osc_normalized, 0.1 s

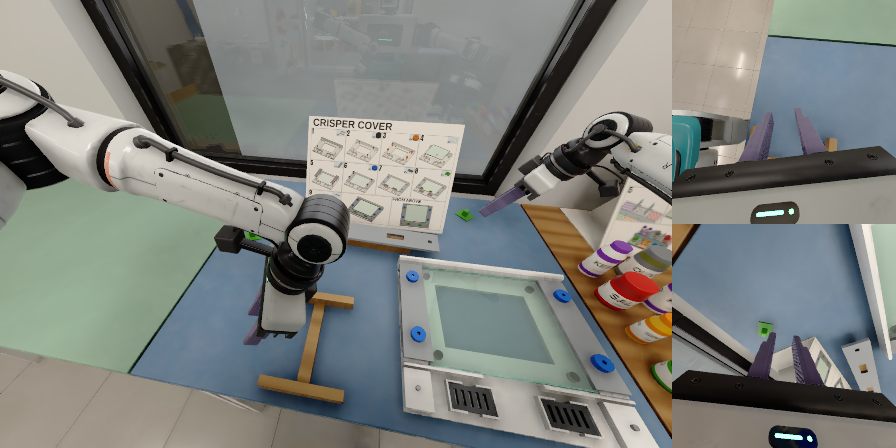R 621 -404 96, 30 25 -92, -64 77 1, 29. L 302 149 94, -8 49 -87, 99 15 0, 38. Base. Camera 152 2 497, 71 2 -71, 2 -100 0

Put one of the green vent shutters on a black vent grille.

[0.130, 0.004, -0.028, 0.057, -0.076, -0.027, 0.55, 0.006, 0.004, 0.000, 0.000, 0.000, 0.000, 0.40, 0.000, 0.000, 0.000]
